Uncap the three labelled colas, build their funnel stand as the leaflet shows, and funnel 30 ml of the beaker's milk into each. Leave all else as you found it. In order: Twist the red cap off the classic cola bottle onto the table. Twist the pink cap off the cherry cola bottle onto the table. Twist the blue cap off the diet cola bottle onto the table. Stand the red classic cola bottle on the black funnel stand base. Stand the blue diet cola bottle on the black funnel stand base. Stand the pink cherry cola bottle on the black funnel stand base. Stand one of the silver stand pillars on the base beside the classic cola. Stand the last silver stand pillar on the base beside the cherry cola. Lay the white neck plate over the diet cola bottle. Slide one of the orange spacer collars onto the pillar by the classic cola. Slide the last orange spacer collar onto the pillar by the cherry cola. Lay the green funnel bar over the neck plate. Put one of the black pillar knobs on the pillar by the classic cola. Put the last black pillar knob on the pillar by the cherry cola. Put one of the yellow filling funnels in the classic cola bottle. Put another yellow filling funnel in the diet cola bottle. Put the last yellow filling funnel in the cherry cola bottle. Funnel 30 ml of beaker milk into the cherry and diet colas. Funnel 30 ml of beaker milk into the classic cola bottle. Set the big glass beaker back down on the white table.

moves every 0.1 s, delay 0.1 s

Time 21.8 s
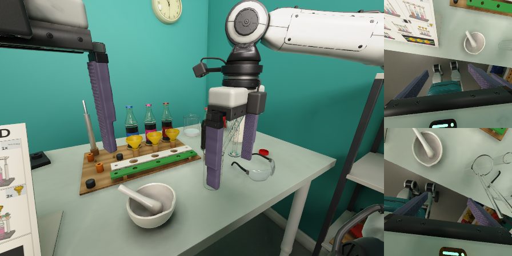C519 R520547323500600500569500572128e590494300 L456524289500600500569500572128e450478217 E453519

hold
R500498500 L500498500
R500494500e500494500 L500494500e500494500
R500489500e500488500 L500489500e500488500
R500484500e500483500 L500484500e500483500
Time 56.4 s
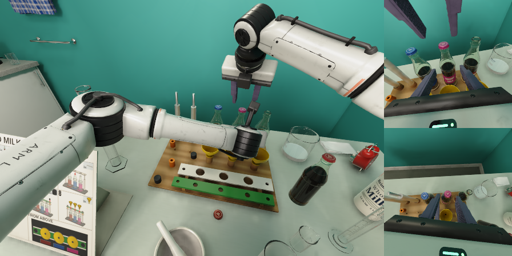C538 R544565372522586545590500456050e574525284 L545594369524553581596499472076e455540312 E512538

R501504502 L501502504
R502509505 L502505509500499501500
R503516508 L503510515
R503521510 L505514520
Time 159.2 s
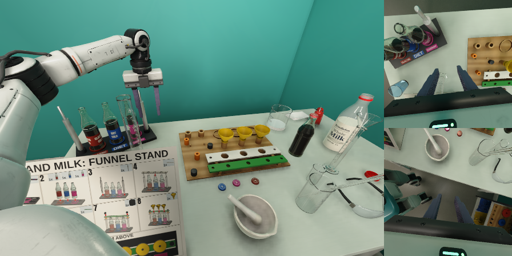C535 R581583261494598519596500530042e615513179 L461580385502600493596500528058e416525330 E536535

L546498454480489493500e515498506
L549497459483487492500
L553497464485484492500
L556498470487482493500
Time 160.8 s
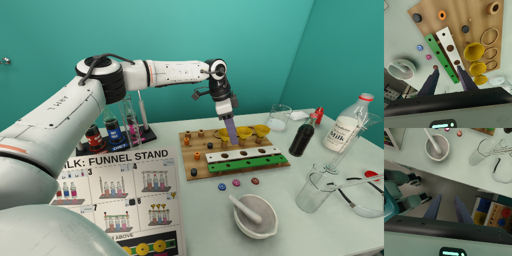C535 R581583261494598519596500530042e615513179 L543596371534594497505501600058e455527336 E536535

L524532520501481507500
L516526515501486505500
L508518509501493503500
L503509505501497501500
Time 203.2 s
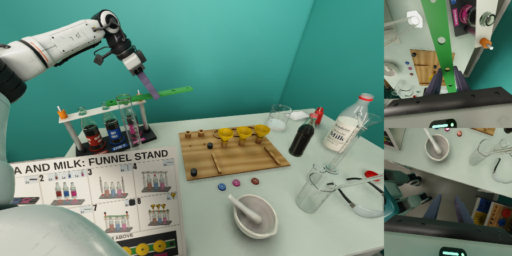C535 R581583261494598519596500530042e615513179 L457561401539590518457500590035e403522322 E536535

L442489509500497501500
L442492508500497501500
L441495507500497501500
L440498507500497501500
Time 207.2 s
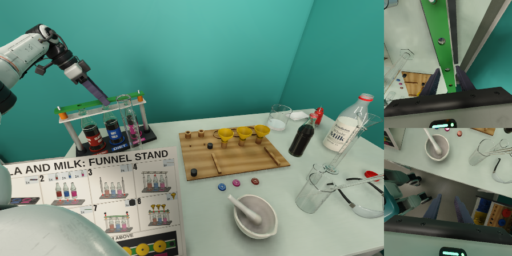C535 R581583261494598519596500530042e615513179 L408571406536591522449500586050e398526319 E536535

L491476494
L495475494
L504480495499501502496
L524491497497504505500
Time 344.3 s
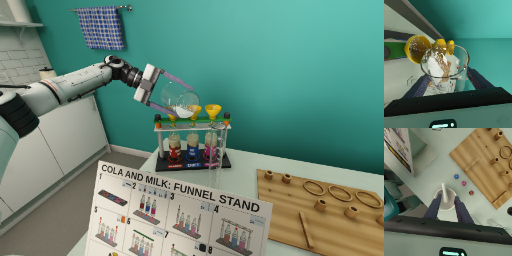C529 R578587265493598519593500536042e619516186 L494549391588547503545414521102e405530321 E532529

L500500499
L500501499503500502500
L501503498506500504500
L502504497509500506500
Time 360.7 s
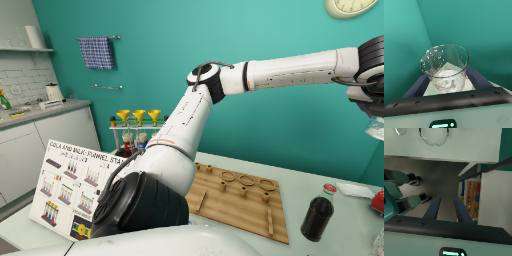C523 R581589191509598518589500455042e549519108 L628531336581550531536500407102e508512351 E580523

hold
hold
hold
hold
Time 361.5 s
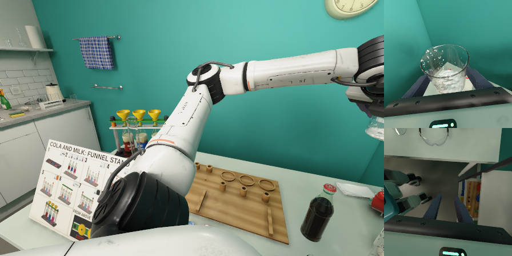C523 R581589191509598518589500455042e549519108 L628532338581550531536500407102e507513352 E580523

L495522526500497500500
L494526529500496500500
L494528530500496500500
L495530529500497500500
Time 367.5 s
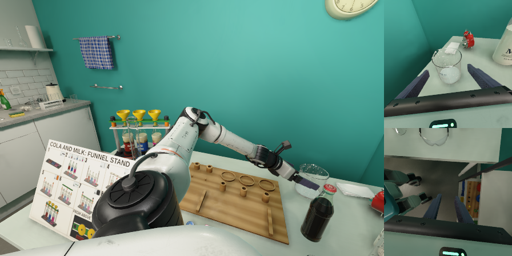C523 R581589191509598518589500455042e549519108 L619608384584551517520500402124e495540361 E580523

L516450499497480510500e519488496
L515452500495482511500e529482492
L510466499495487509500e527481491
L506477498497492506500e518488493
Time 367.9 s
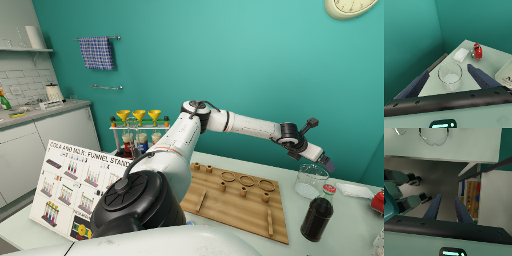C523 R581589191509598518589500455042e549519108 L625587384569563535546499411124e505532358 E580523

L502490499499496503500e510494496
L501498500
hold
hold
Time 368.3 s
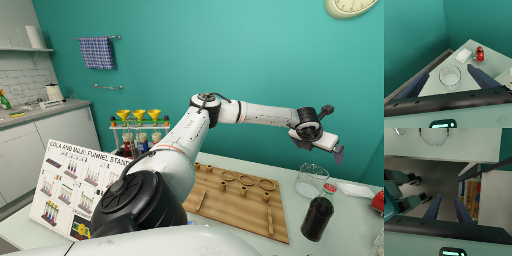C523 R581589191509598518589500455042e549519108 L626582383564567538551500414124e508530357 E580523

hold
hold
hold
hold
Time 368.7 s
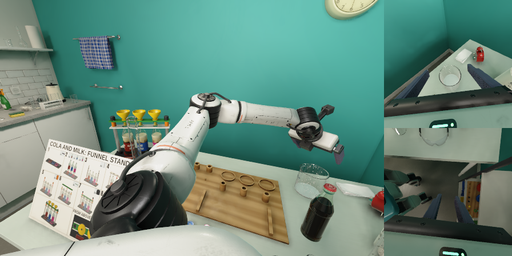C523 R581589191509598518589500455042e549519108 L626583383564567538551500414124e508530357 E580523

hold
hold
hold
hold
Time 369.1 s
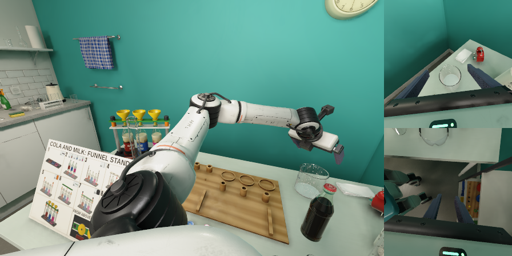C523 R581589191509598518589500455042e549519108 L626583383564567538551500414124e508530357 E580523

hold
hold
hold
hold
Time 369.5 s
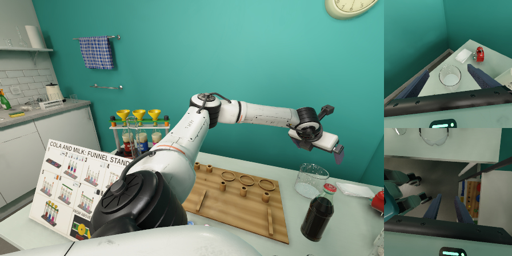C523 R581589191509598518589500455042e549519108 L626583383564567538551500414124e508530357 E580523

hold
hold
hold
hold
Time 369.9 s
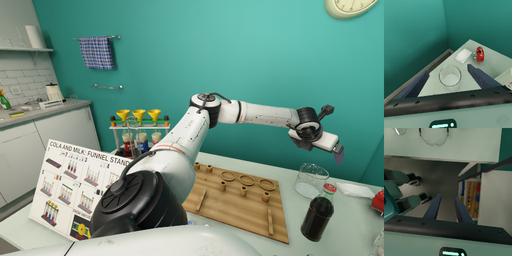C523 R581589191509598518589500455042e549519108 L626583383564567538551500414124e508530357 E580523

done
